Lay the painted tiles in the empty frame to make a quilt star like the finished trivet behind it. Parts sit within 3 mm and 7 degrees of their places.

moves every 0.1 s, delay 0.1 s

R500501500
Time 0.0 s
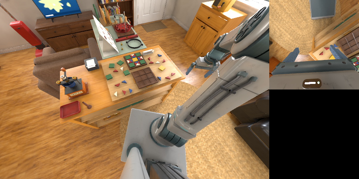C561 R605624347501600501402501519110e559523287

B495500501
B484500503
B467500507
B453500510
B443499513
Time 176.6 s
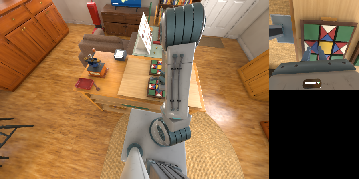C561 R554674346500600500507500600026e530537317

hold
R502503500501503500500
hold
hold
hold
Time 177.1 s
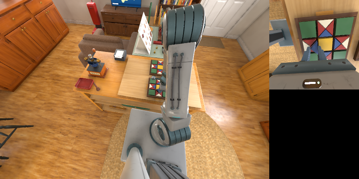C561 R556675346500600500517500598026e532539319

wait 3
R500503499
hold
R500502500
hold
hold
R500505499
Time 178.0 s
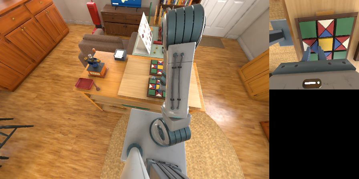C561 R555676346500600500517500598026e532539319

R500508499
R500511499501500500500
R500512500
R500511500
R501509500
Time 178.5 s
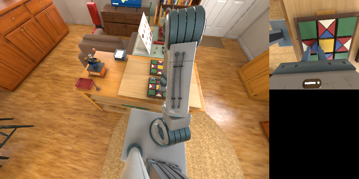C561 R555679346500600501517499598026e535540322

hold
hold
R500502500
hold
hold
R500502499500500500510
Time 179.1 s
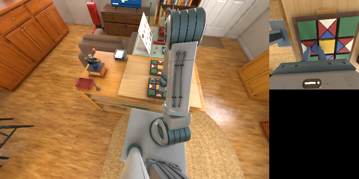C561 R555681346500600501517499598026e536541323

R500502499500500500504
hold
hold
hold
hold
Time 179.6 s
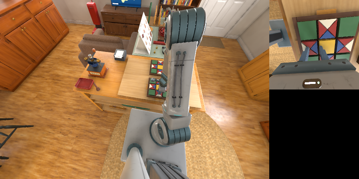C561 R555681346500600501517499598036e536541323

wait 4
R501495500
R501486500500500500530
R500474500
R500465500500500500533
R500459500
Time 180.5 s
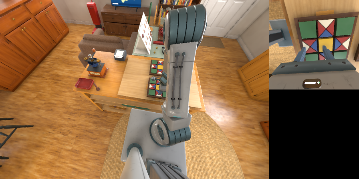C561 R556675346499600501517499598060e533538319

R500459500
R500467500
R501478500
R501490500
hold
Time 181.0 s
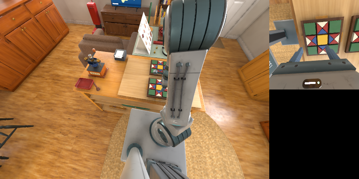C561 R555658346499600501517499598080e528529302

R500501501
hold
hold
hold
hold
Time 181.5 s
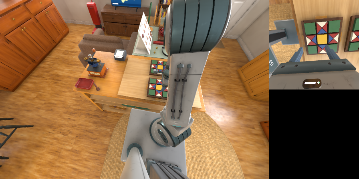C561 R556656346499600501517499598080e528528301

R500502501
hold
hold
hold
hold
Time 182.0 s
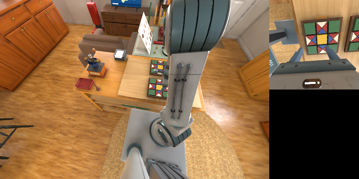C561 R555656346499600501517499598080e528528301

done
